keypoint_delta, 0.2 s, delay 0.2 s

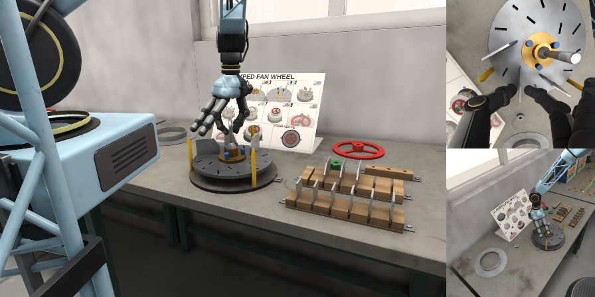R 8 277 932, -6 100 -3, -85 -6 -53, 13, tips 0 -20 176, 30 122 160, 0 17 178, -30 121 161. Base. Camera 400, -2 35 94, 100 6 0

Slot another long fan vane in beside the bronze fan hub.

R563473468507499490505501525t500500500i500503497m500500500r500505496 B500500500
